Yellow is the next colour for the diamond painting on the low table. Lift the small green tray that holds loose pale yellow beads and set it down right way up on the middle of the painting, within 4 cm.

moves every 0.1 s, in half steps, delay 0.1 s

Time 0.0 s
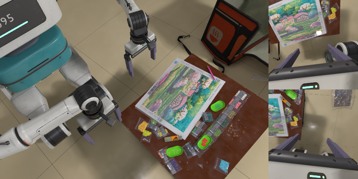C558 R451696322500600500425500434128e386630285 L490693398500600500425500434128e464632469

hold
L503502490500502500500
L509506473498504498492
L521510448494508497500
L528514421492510497492
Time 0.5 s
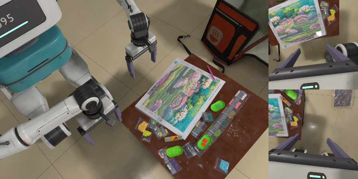C558 R451696322500600500425500434128e386630285 L492694392501600498423500436120e468634464

L535518404491512495500
L536518398489514495491
L538520396489516495500
L538520394489516495492
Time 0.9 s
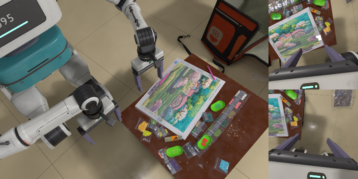C558 R451696322500600500425500434128e386630285 L500698370504600492417499445103e476641447

L538520394487514495500
L536522396487514493494
L536524396487514493500
L536526396487514495497
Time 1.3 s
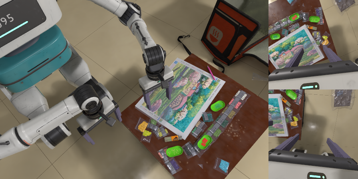C558 R451696321500600500425500434128e386630285 L508703347506598483411498454089e480646429

L538530398489516495500
L536534398489516493500
L534540400487514493500
L533546404487514493500
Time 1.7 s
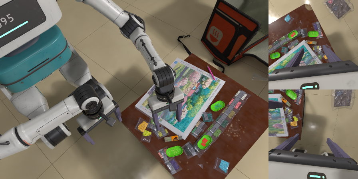C558 R451696322500600500425500434128e386630285 L517711325508597475406498465086e482647411

L528554419489514495500
L522560436489512495500
L514554456491508495500
L506542477494506497500
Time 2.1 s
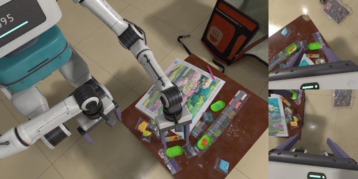C558 R451696322500600500425500434128e386630285 L522722311508595468403500474086e481646397

L503526492
hold
hold
hold
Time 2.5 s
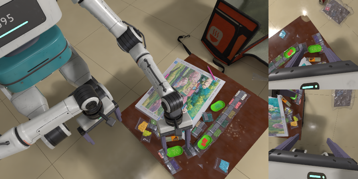C558 R451696322500600500425500434128e386630285 L522725309508594467403500475086e480646396

L498504500
L496514496500502504500
L493528493501504508500
L497538492501506510500
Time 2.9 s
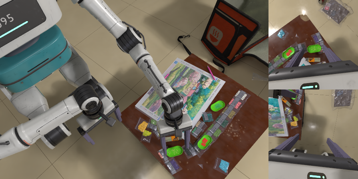C558 R451696322500600500425500434128e386630285 L521729309505594467403497477086e480645393

L497540494501504508500
L498532496501502506500
L498520500
L502510502
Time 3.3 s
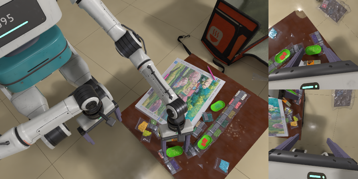C558 R451696322500600500425500434128e386630285 L521735308500595467403492479086e480642385

L500504500
hold
L498500500500500500488
hold
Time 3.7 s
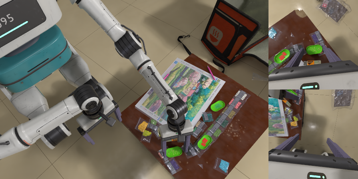C558 R451696322500600500425500434128e386630285 L521736308500595467403493479086e479642385

hold
hold
hold
L502500500500500500497
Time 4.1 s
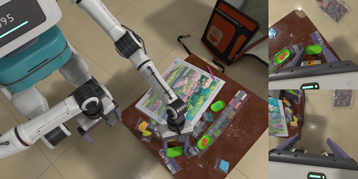C558 R451696322500600500425500434128e386630285 L521736308500595467403493479075e479642385

hold
L500500500500500500496
L500500500500500500508
L500496500
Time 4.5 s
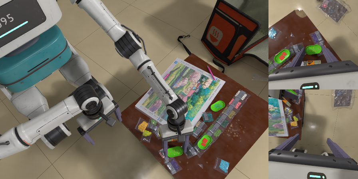C558 R451696322500600500425500434128e386630285 L521736308500595467403493479075e479642385

L500488500
L500478504
L503470508
L503474510
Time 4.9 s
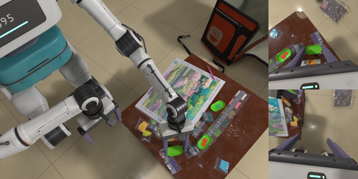C558 R451696322500600500425500434128e386630285 L521731309500595467402493479075e480643389

L501482508
L501492506
L500496502
hold
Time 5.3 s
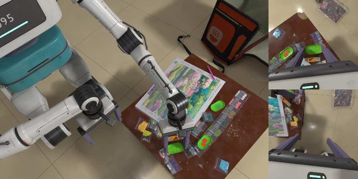C558 R451696322500600500425500434128e386630285 L521729310500595467403493479075e481644392

hold
L503500512
L507500525500500498500
L511500547
L513498567
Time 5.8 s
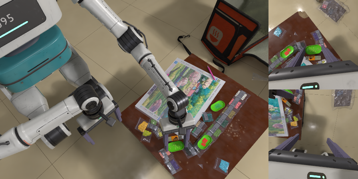C558 R451696322500600500425500434128e386630285 L522729314501595467402493479075e481646398

L517498587500500498500
L520500597
L520500603500500498500
L520500602498500496500
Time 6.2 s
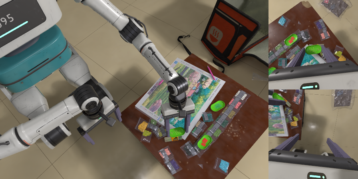C558 R451696321500600500425500434128e386630285 L526728334502594467402495479075e482647418

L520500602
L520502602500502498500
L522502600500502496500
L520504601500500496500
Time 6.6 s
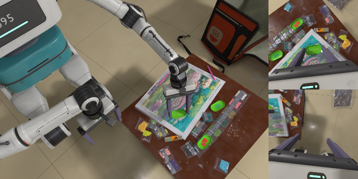C558 R451696322500600500425500434128e386630285 L531729356505594466402497480075e481643436

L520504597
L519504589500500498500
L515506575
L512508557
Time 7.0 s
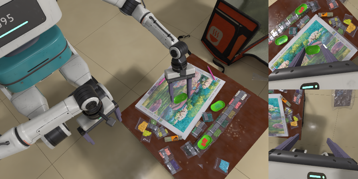C558 R451696322500600500425500434128e386630285 L535729377507594466402499479073e479638449

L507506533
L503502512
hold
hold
